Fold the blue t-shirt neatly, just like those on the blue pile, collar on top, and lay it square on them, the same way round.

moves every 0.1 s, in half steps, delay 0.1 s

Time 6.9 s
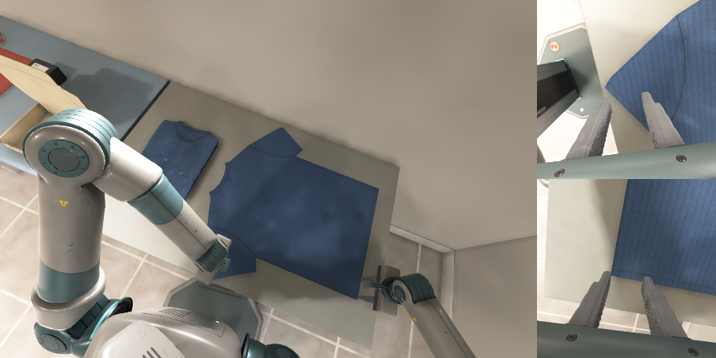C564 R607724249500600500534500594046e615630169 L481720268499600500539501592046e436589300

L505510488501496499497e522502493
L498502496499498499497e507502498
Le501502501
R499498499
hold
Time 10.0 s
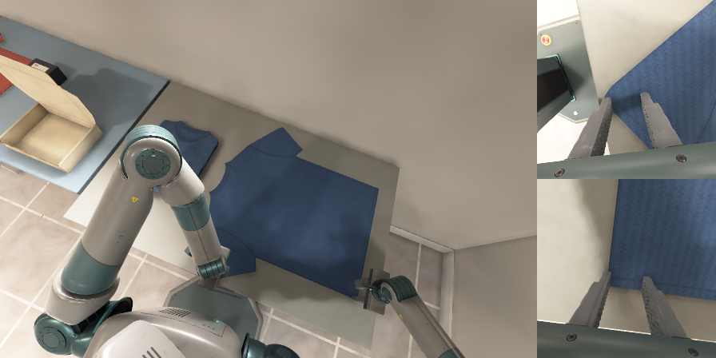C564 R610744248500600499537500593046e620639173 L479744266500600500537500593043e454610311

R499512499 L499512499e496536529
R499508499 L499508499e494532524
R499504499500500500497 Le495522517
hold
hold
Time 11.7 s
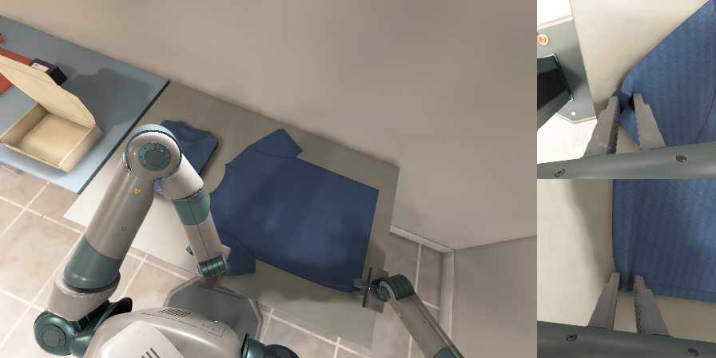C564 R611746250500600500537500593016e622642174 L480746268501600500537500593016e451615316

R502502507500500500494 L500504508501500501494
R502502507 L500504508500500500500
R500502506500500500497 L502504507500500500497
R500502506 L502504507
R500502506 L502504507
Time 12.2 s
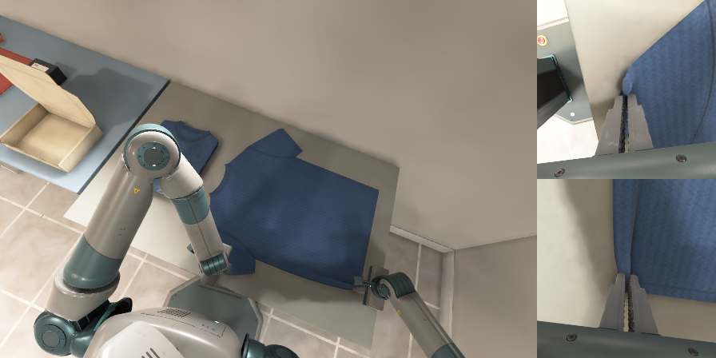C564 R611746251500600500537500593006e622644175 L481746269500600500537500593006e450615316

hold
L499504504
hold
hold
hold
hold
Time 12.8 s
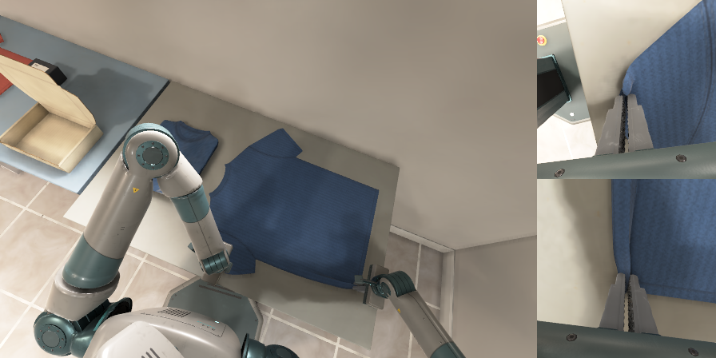C564 R611746252500600500537500593006e622644175 L481746270500600500537500593006e450615317

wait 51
R501496501 L500490503
R501488501 L500474506
R501482501 L502460507e475462486
R500478500 L500450506
R499476501 L502444507
R500476503 L503440511
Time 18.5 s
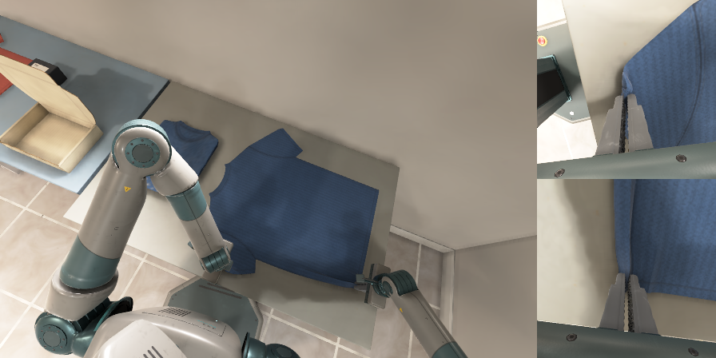C564 R612743252500600500537500593006e622643174 L482739271500600500537500593005e444608315

R502476507 L507436519
R503474508 L508432526
R503474511 L512430535e435472501
R502472513 L515428543
R504472517 L520428553
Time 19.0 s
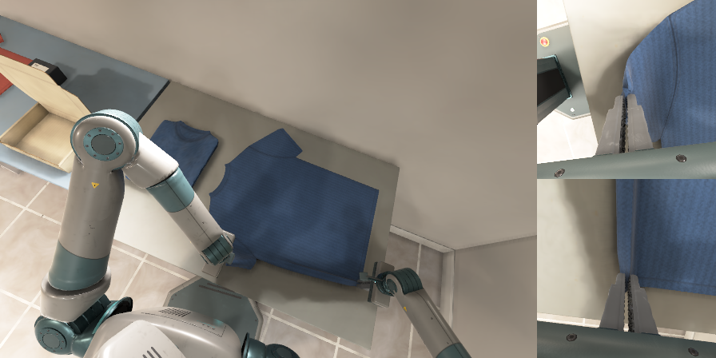C564 R613738254500600500537500593006e622643174 L484725276500600500537500593005e431601314

R507474519 L522428563
R508476524 L526434572
R508478526e512532519 L531440582
R510480528e514540521 L535448593
R511484529e515552525 L536454600
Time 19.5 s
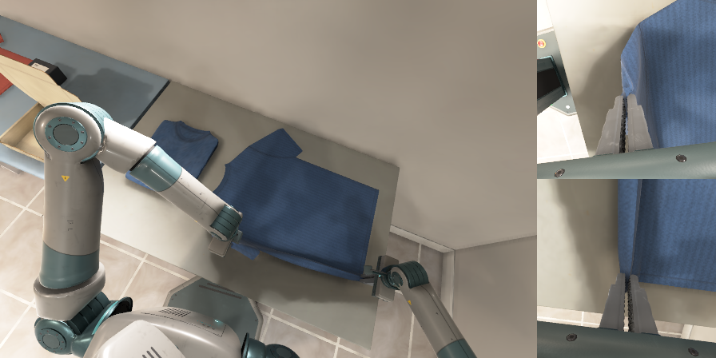C564 R614733259500600500537500593006e624648177 L490711291500600500537500593005e420602318

R513488533e517568529 L538466604
R512490535e519594530 L539476606
R513494533 L540488608
R512498532 L540498608
R511502529e506638544 L538510604e525542523
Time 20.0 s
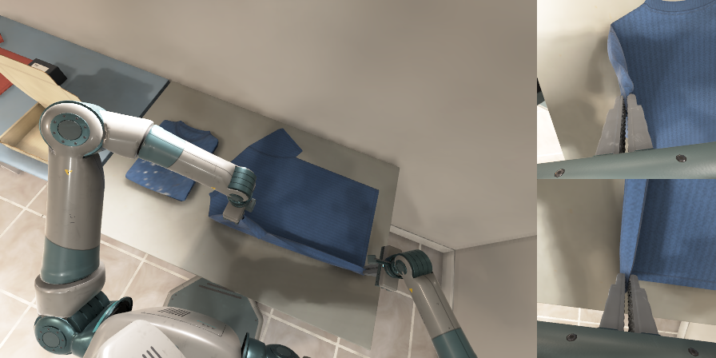C564 R618731267500600500537500593006e627666183 L499705314500600499537501593005e420609323

R511506529e502622548 L536520600e532542521
R510508528 L533528592
R508510526 L533534586
R505512524 L527540578
R505514521e497536533 L525542568
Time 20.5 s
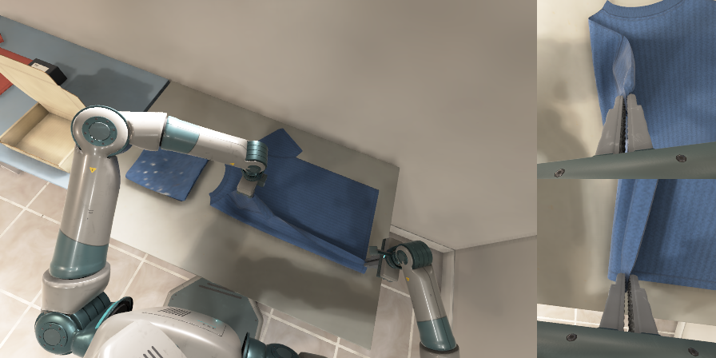C564 R620733273500600500537500593006e627685191 L507711334500600499537501593005e426619328

R505514518e498522526 L521544560
R504514514e500510518 L518544551
R503512511e499510516 L515542543
R503512508e499510513 L513538536
R502510507 L510534528
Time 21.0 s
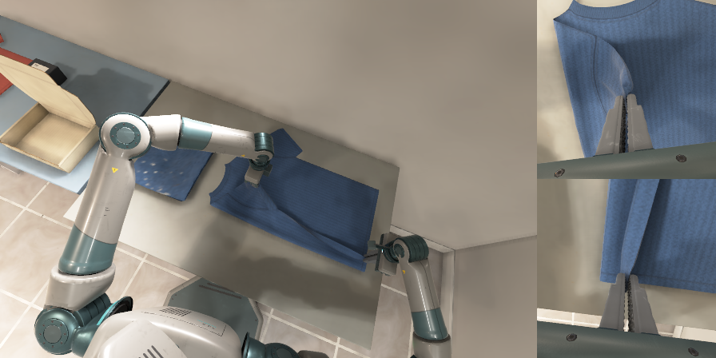C564 R621736277500600500537500593006e627688194 L511720346499600500537501593005e432628331

R502508507 L507530522
L502520513
hold
hold
hold
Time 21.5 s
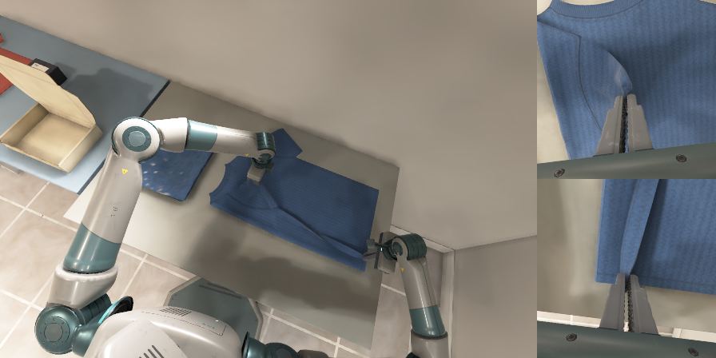C564 R622738278500600500537500593006e627689195 L513725350500600500537500593005e433632332

L499498499
hold
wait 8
R499500499 L499506501
R499500501 L500514506
R499502504 L502526513
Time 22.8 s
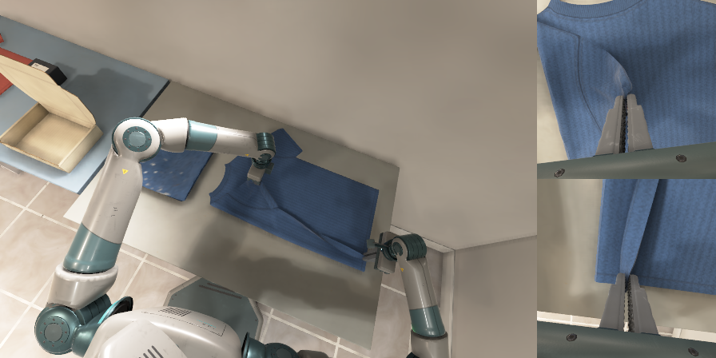C564 R622738278500600500537500593006e627689195 L513726350500600500537500593005e434633332

R497504506e500500508 L502532515
R497506506e500498508 L504540517
R499506504e502492507 L502542515501500499500
R499506504501498499500e499504510 L502544513
R499506504e499506507 L501542511
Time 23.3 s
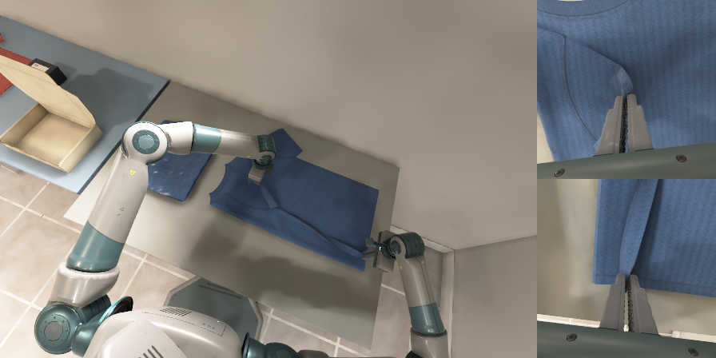C564 R622740279500600500537500593006e627688196 L514735354500600500537500593005e436639334

R499504504 L500536508
R500502503500500500500 L500530506
hold
L499508499
hold
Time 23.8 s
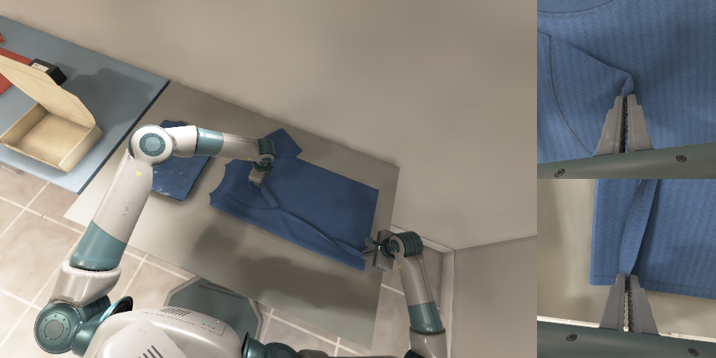C564 R622741280500600500536500593006e627689197 L514740355500600500537500593005e437643334

R497498497
hold
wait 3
R500496503500500500512 L499496504500500500513
R502496507500500500525 L500496508500500500526
R503494511 L503496511
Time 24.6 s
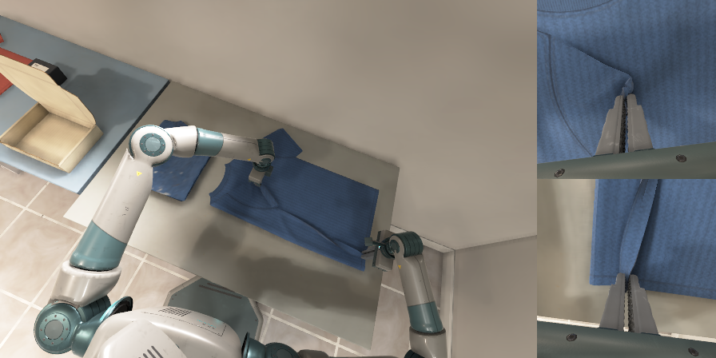C564 R622741281500600500536500593024e627690197 L514740355500600500537500593030e437643334

R502494513500500500513 L503496511500500500513
R502494513 L503494511
R502494513 L502492513
R504488517e500506524 L504488517
R507482522e500500533 L505484524
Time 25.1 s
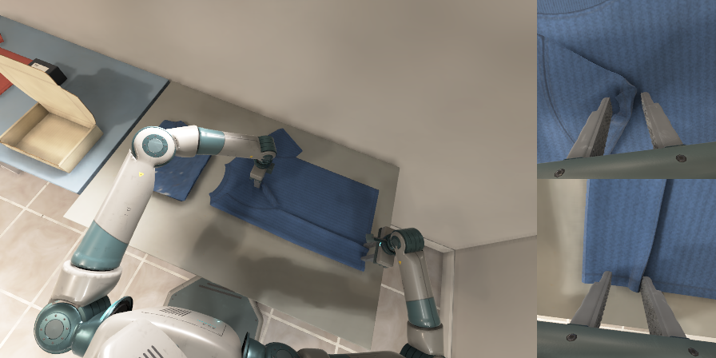C564 R624740283500600500536500593044e627692201 L516740358500600500537500593044e438644334

R510474533e501496541 L509474532
R512464540e501490550 L512466540
R512454546501494499500e501482555 L515456543500506500500
R514444547501488499500e502472558 L516448544500512500500
R514438547501484499500e500468559 L516440544500516500500
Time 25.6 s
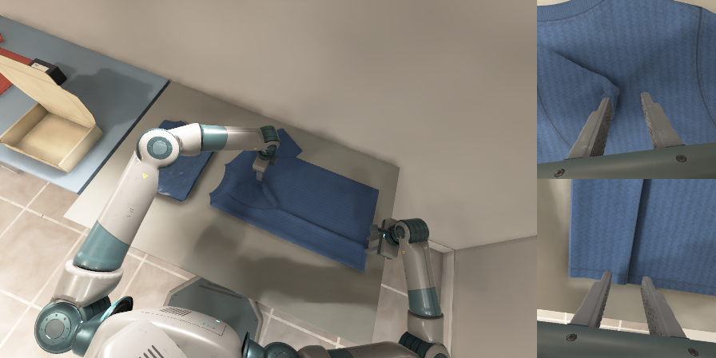C564 R626734291500600500535500594044e627688211 L518734366500600500538500592044e443645333

R512434543501482499500e500462557 L515436543501516499500
R510432536500484500500e500458551 L513436536501516499500
R509434532500484500500e498462547 L510438531501516499500
R507442525501488499500e499460537 L510446522500514500500
R504454517501490499500e500464524 L508454515501510501500
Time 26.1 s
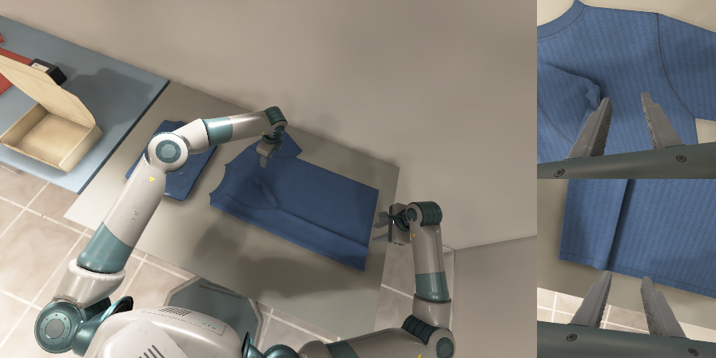C564 R629721300500600500523500597044e627680220 L522721374500600500549500587044e449644330

R500470508 L503470508
hold
R497492500
hold
hold
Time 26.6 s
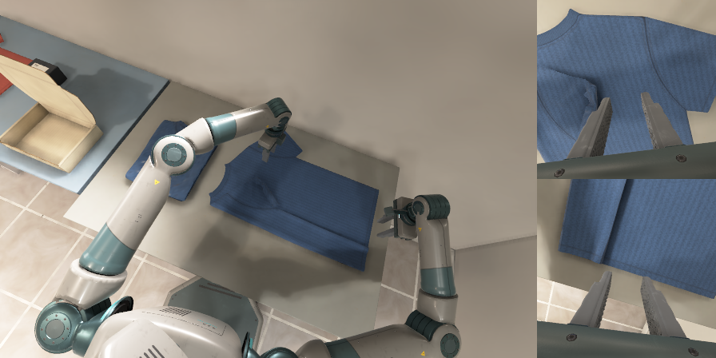C564 R630716302500600500520500598044e627677221 L523716376500600500552500585044e452643329

hold
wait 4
R496498499 L493498496
R492498500500498500500 L487498496 B502499498
R485498505 L477496496 B504498496
R478498507500496500500 L470498494499498499500 B506497493
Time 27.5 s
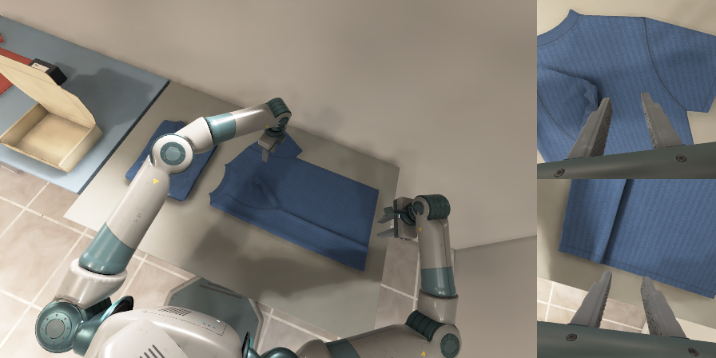C564 R630716302500600500520500598044e628677221 L523716376500600500552500585044e451643330

R469498510500496500500 L460500494499496499500 B507496491
R464496510500494500500 L451498491500494500500 B508495490
R458496513500494500500 L441498490500494500500 B510494488
R451496515500494500500 L434496489500494500500 B511493486
R449498518500494500500 L429498490500492500500e430474515 B512493485
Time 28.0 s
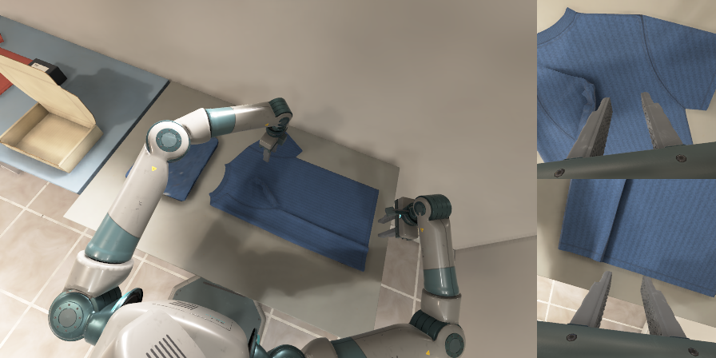C564 R631716301500600500520500598044e632678221 L524716376500600500553500585044e448638338

R443498519500492500500 L424498488500492500500e427474515 B513493485
R441496517500492500500 L420496487500492500500e426474514 B514492484
R440496519500492500500 L419498489499492499500e426480514 B514492484
R443498519500492500500 L420498487497492500500 B513492484
R443498519500492500500 L422498488497492500500 B513493485
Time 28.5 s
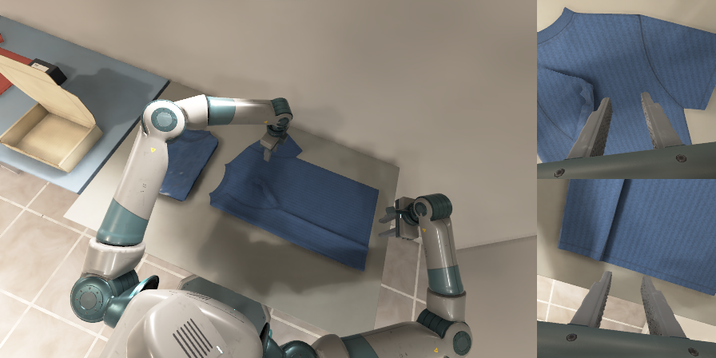C564 R631716302500600500521500598044e638679223 L525716377500600501553499585044e445632348

R444496517500492500500 L423498487499492501500 B512493485
R446498518500492500500 L427498488500492500500 B512493486
R451498515500492500500 L434498489500492500500 B511494488
R458498513 L443498492500494500500 B509495489
R462496512500494500500 L450498493 B507496490
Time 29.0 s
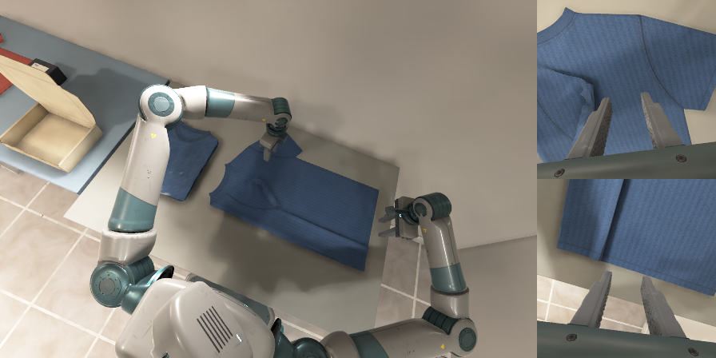C564 R631717302501600500520500598044e643680224 L524716377500600501552499585044e443628356

R469496507 L459496492500496500500 B506496493
R476496505 L467496495 B505497495
R485498505
L489498498
hold
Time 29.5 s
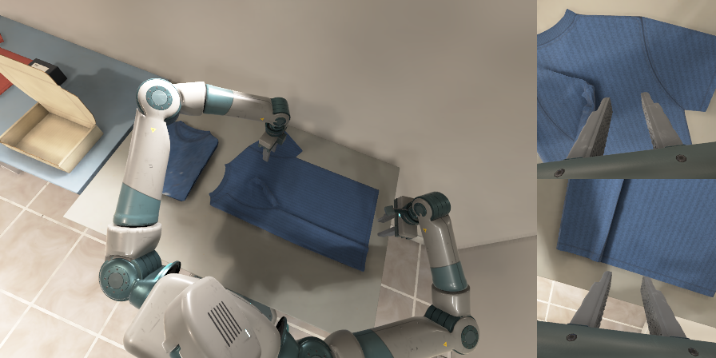C564 R630716303501600500520500598044e645680225 L523716377500600501552499585044e442627358

R496496499
hold
hold
R500498506 L499498501500506500500
R504498514500502500500e499488513 L499498504503510500500
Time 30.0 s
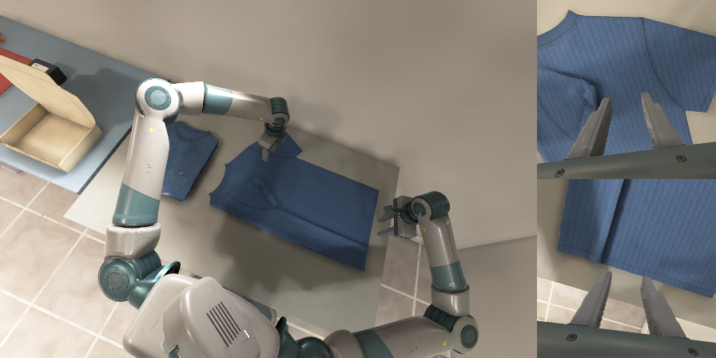C564 R630716303500600500520500598044e645680226 L523716377500600500553500585044e442628358

R507496522e498486520 L499498507504516501500
R508498526e497482524 L502498510506520500497
R512498532500504500500e497478524 L504498514507524501500
R513498536500504500497e496476529 L504498517507528501500
R515498540501504499500e495472533 L505500518507532501500
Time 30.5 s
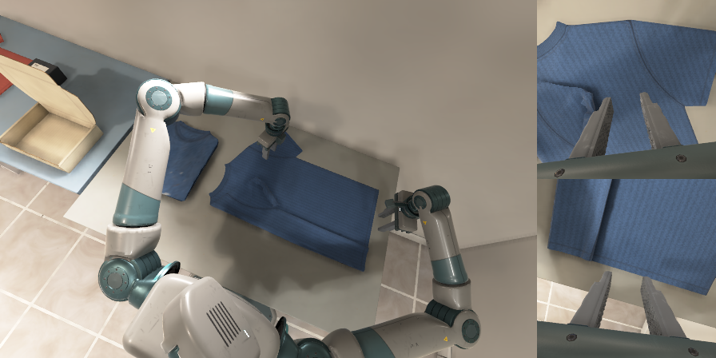C564 R633716309500600499522501597041e645676230 L524716379500600504565497576041e443628358

R515498543501504499500e494470530 L508500524508534500500
R517500547501506499500e493466534 L510500528510536501500
R518500549e491470540 L512500532510538501497
R520500553501506499500e488478546 L513500536511542502500
R521500551501506499497 L515500540511544502500
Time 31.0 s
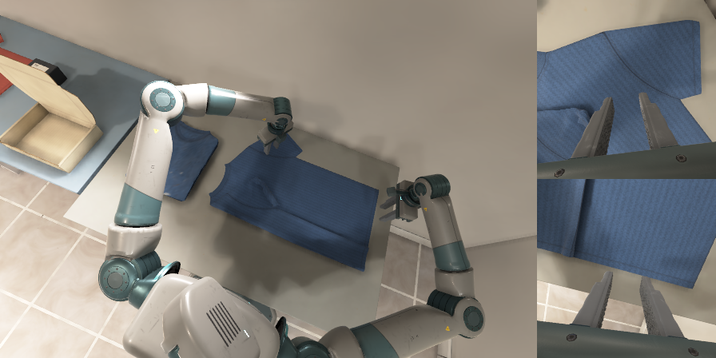C564 R637717319500600499526501597041e643670237 L526716385501599511583493555038e445630359

R520502553501506499500 L516500544511544502500
R520504553500506500500 L518502546511544502497
R518506554500506500500 L520502550513546501500
R520506553501506499500 L521502551513546501500
R518506551501506499500 L520502553511546499500
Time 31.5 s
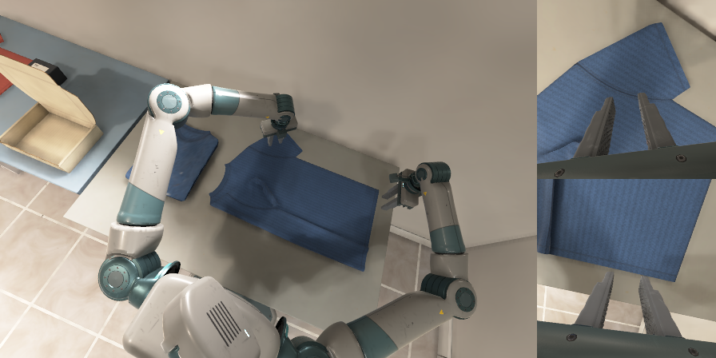C564 R642718330500600499530501595038e640669248 L531717396504598518597491524035e447634360

R518508549501506499500 L521504551513544501500
R517512547 L520506553511542502500
R516518544501504499500 L520510553513540504500
R515522540501504499500 L523518553513538504500
R513526539501504499500 L521526554514536505500
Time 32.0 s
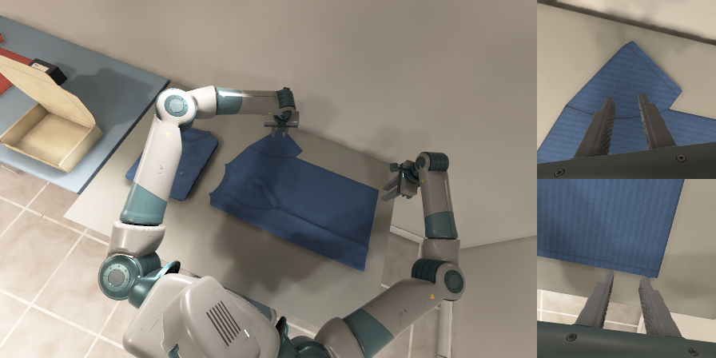C564 R646722341499600499533501594038e635669258 L536719407509597524599493493035e451639361

R512526535501504499500 L520534553514534505500
R512526532 L520536553512530505500
R508524526501504499500 L518536549512526505500
R508522524 L518534543510524504500
R507518519 L515530537509520502500
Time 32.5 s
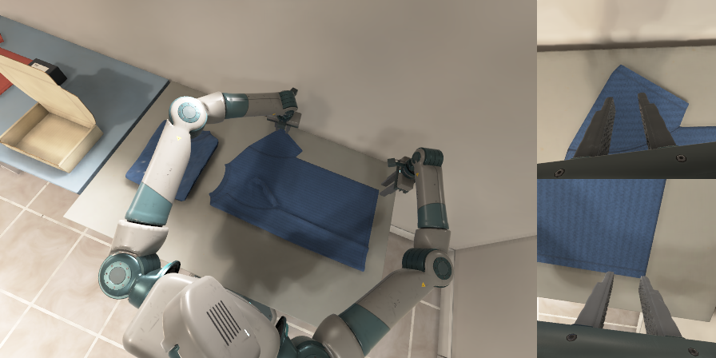C564 R649728347500600500536500593038e631671264 L541727418511595529596498471035e457647361

R505514515 L510524531507516501500
R502508510 L507514519506510500500
R499502504
L499498501503502500500
hold
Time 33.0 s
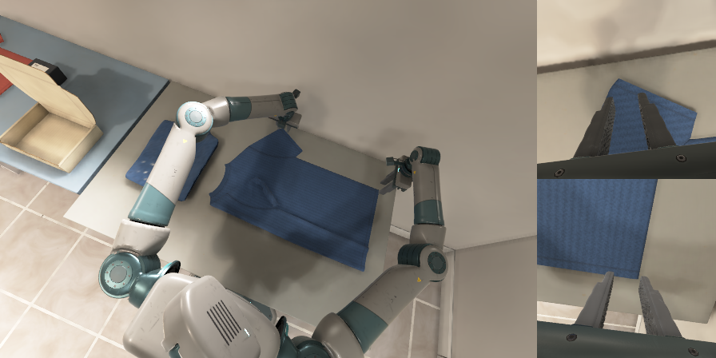C564 R650730350500600500536500593038e630672267 L543730422513594532593500463035e459651362

L496498499
L496498499500500500500
R497502497 L499502501
R497508497500502500500 L500508506
R498518496 L502516510
R500526497 L504524514
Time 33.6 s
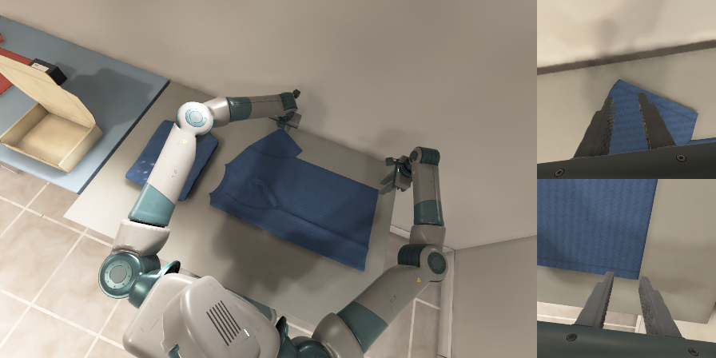C564 R649731350500600500537500593038e630673267 L543731423512594532593500463035e460652362

R500532497 L505530515
R500534497 L505532518
R498534496 L507534517
R498534496 L504534514
R497532497 L502530513
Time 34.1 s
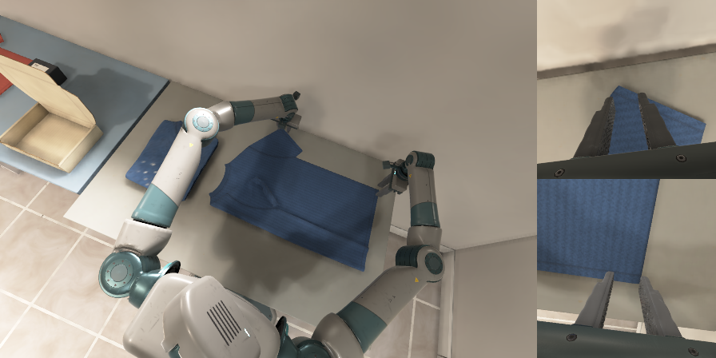C564 R650738349500600500537500593038e630676266 L544738427512594531593500463035e465658361

R497530497 L500528508
R497524500 L500524506
R497520497 L499520504
R497516497 L499516501
R497512497 L497512500
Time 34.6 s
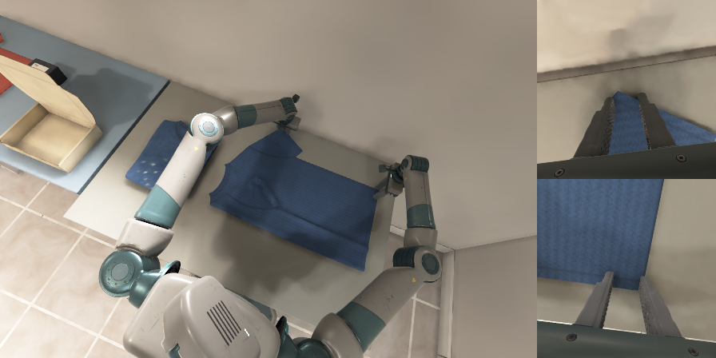C564 R650745349500600500537500593038e630679266 L545744429512594532593500463035e467663361

R499506499 L499506499500500500497
L496504499500500500496
R497502500
L496504499500500500503
hold
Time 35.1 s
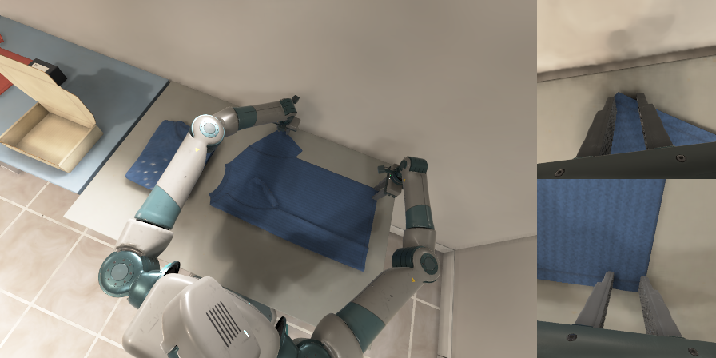C564 R650746349500600500537500593038e630680266 L545745429513594532593500463032e467663361

hold
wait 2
R497502497500500500492 L497504497499500501493
R495502493500500500490 L497504497499500501490
R494502492500500500494 L497504497500500500495
R495502490500500500490 L497504497500500500490
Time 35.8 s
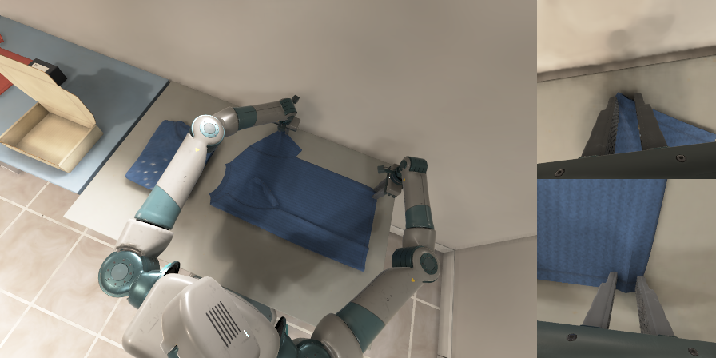C564 R650746349500600500537500593024e630680265 L545745429513594531593500463022e467663361

R495502490 L496504499500500500494
R495502490500500500494 L496504499500500500497
R494502489
R495502490500500500496 L497504497500500500496
R494502489
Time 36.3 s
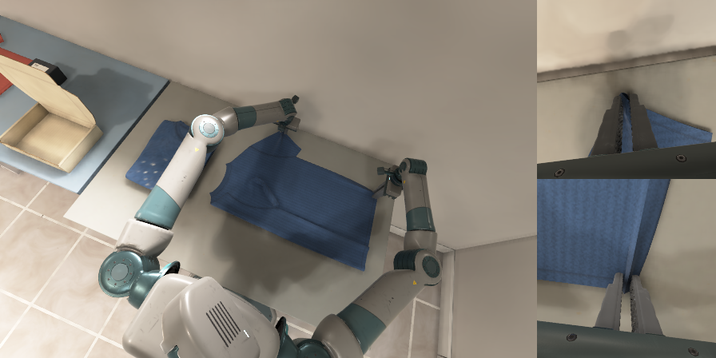C564 R649746347500600500537500593006e631680263 L545745429513594532593500463005e467663361

R494502492
R494502492
hold
hold
R497502497500500500495 L494504497499500501495
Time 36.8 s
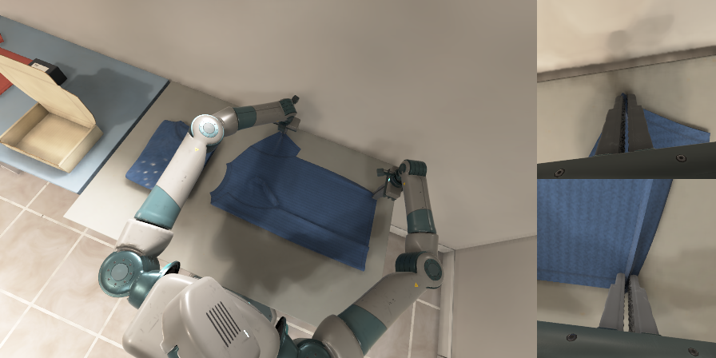C564 R649746346500600500537500593006e632680262 L545745429513594532593500463005e467663361

hold
hold
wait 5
R498494496 L496490496
R497488494 L495474493e504480496
R497482494 L495460493e503476497
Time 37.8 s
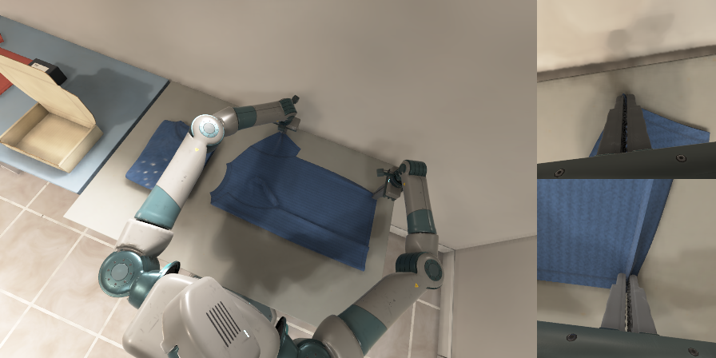C564 R649746346500600500537500593004e632680262 L545744428513594531593500463003e466662361

R496480496 L494450492503500500500
R496478496 L494446489
R496478496 L492442488
R494478495 L491438483
R495478493 L489434477
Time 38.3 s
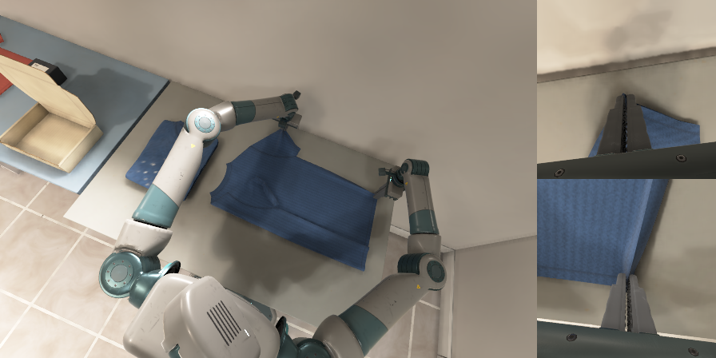C564 R648742345500600500537500593004e633678261 L544734427513594533593500463003e463654361

R495476490 L484430470
R494476489 L482426463501500499500
R492476485 L479426454
R491476483 L476426446
R491474481 L474428436500500500500
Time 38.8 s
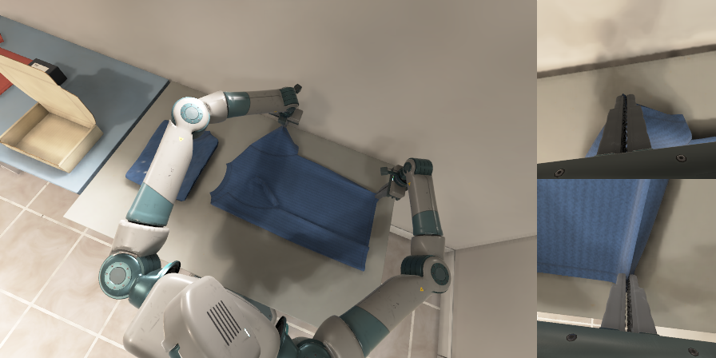C564 R647738343500600500537500593004e634677258 L541719420513593534593500463003e455642361

R489476479 L471430428e458438489
R489478477 L466436418500500500500
R489480474 L463442413
R487482472 L460450404500500500500
R486484471 L458456400
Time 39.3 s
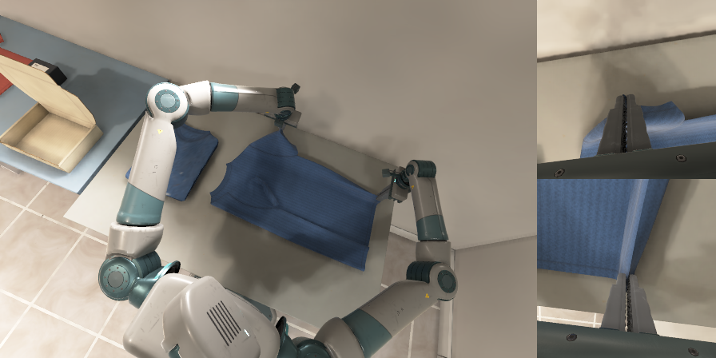C564 R646733338500600500537500593004e637675253 L535706404514593535593500463003e443628358

R487488470 L455466395500500500500
R486490468 L455476392e457456482
R486494468 L455486389500500500500
R486496468 L455496389
R487500470 L455506392
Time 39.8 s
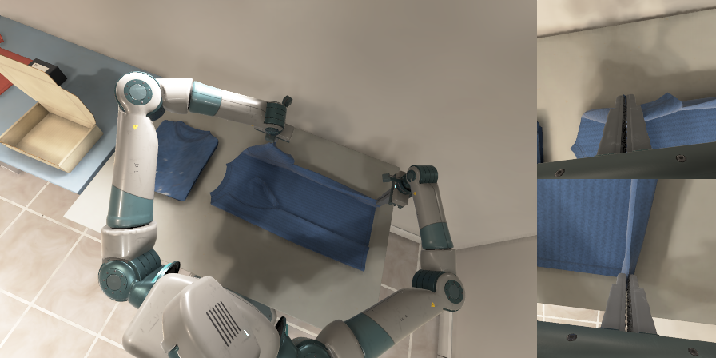C564 R643732332500600500537500593004e640675247 L526700382514592536593500463003e432618354

R487502470 L456516396500500500500
R487506472 L460524402e488486492
R489508474 L461530406e495488493
R489510477 L464536414500500500500
R488510478 L468540420
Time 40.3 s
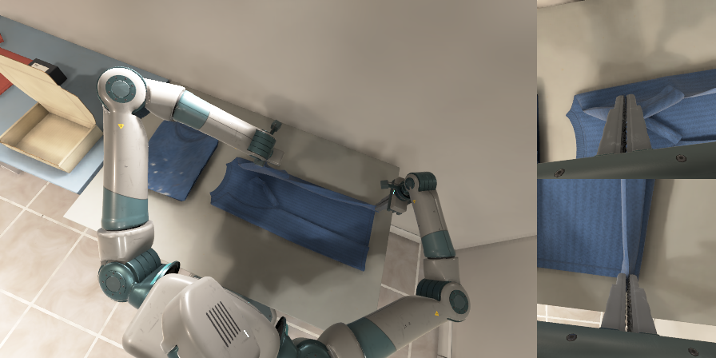C564 R641733326500600500537500593004e642676241 L518704361515592537593500463003e429615352

R491510481 L469542429
R492510482 L471544436500500500500
R492510485 L474544445
R492512485 L479544452e524514506
R492512488 L482542460
